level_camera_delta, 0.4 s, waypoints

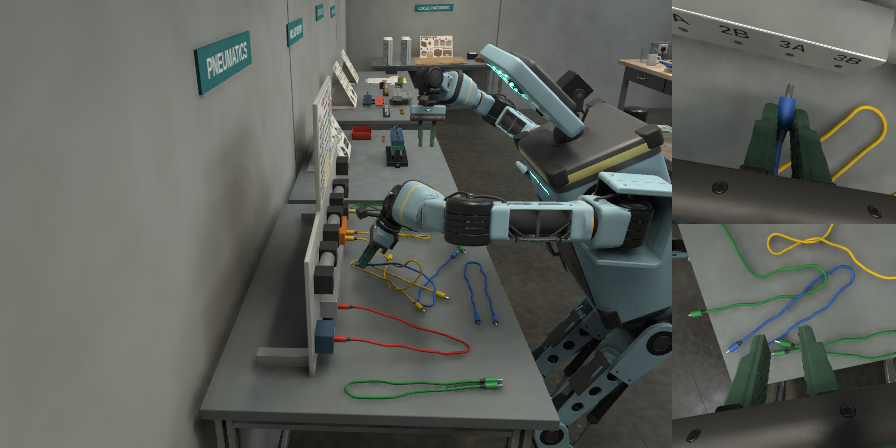R 287 479 1729, -3 97 -25, -100 -1 9, 26. L 61 695 1312, -50 86 4, 7 -1 100, 13. Base. Camera 761, -1 40 91, 100 2 0

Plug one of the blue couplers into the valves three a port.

L482497496500499501487 B500500500
